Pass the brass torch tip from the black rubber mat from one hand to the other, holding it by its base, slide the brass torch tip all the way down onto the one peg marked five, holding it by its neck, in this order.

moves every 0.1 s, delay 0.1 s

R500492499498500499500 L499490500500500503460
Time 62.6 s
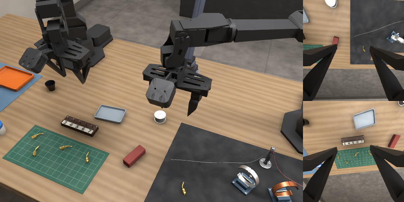C543 R444617396500600502588501453066 L514617366502600500588498452066

L500491497500498503460
L502493493500495503460
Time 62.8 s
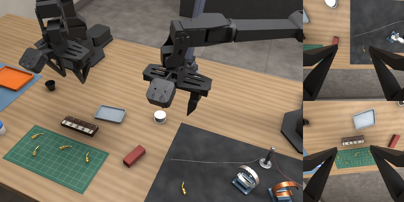C543 R444617396500600502588501453066 L514617366502600500588498452058

L504499484500490504467
L507505475500484504500
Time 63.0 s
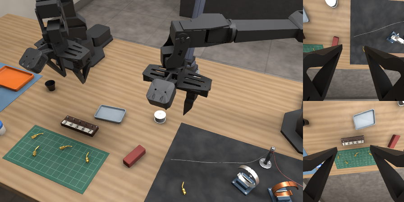C543 R444617396500600502588501453066 L514619365502600501589498455036

L507512466501479504500
L507519460501476503500
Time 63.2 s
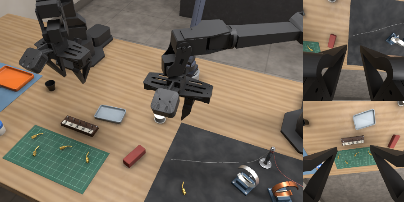C543 R444617396500600502588501453066 L515623361502600501593499464021

L507524458501474503500
L507527459501474503500
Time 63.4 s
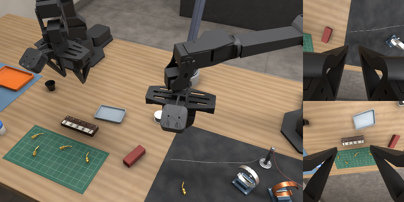C543 R444617396500600502588501453066 L516625356501600502597499474021

L507529461501474503500
L508529462501475503500
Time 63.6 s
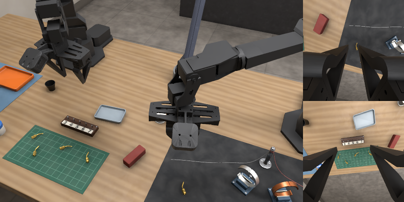C543 R444617396500600502588501453066 L517630350500600503599500488021

L507530464501476502500
L507531467501479502500
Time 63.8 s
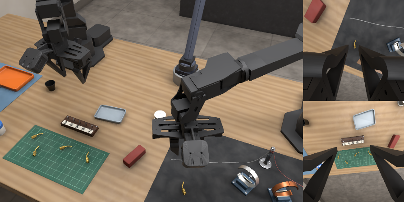C543 R444617396500600502588501453066 L518636345499600503600501502021

L505533472501484502500
L504535477
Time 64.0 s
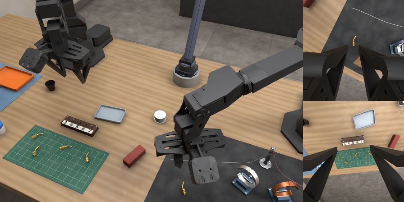C543 R444617396500600502588501453066 L519643339498600504599502515021

L502533482
L501526487
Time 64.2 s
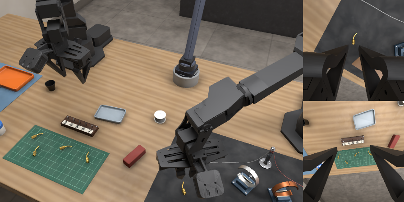C543 R444617396500600502588501453066 L520647336497600504598502518021

L500516492
L499507495
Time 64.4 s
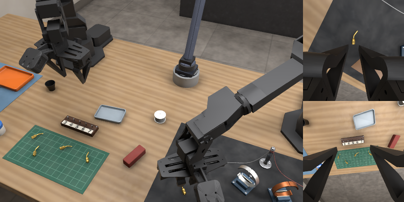C543 R444617396500600502588501453066 L520652335497600504598502519021

hold
hold
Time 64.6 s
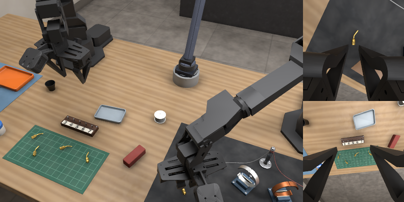C543 R444617396500600502588501453066 L520654334497600504598502519021

hold
L499498499498500501500
L498501500497499501500
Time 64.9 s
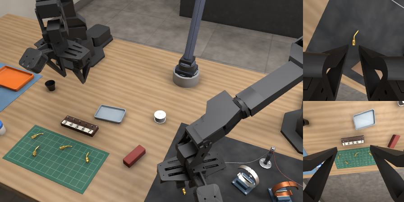C543 R444617396500600502588501453066 L520654334497600504598502519021

L498506501495499501500
L497510502495499502500
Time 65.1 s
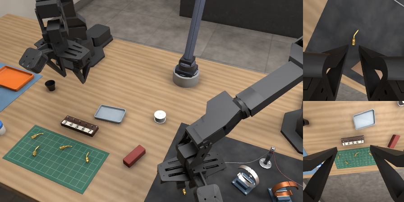C543 R444617396500600502588501453066 L520655334497600503598502519021

L497513503495500502500
L497512502
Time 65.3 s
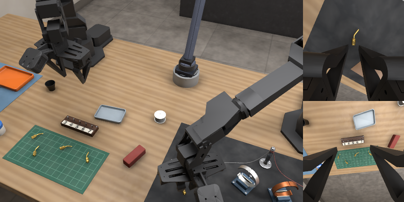C543 R444617396500600502588501453066 L520657334497600500598503520021

L497509500
L496505500
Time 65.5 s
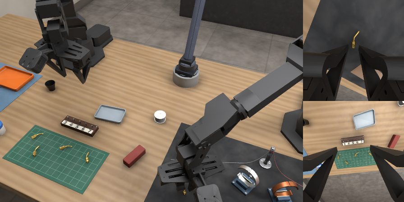C543 R444617396500600502588501453066 L520659334497600499598504520021

hold
hold
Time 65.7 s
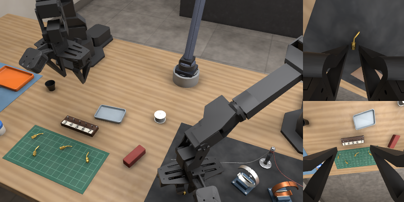C543 R444617396500600502588501453066 L520661334497600499598504520021

hold
L496496501499500501479
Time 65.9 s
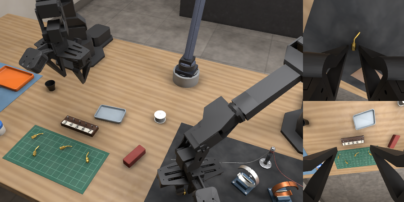C543 R444617396500600502588501453066 L520662334497600499598503520021

hold
hold
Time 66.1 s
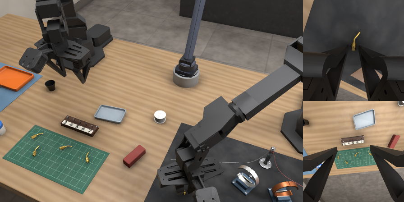C543 R444617396500600502588501453066 L520662334497600499598503520016

hold
hold
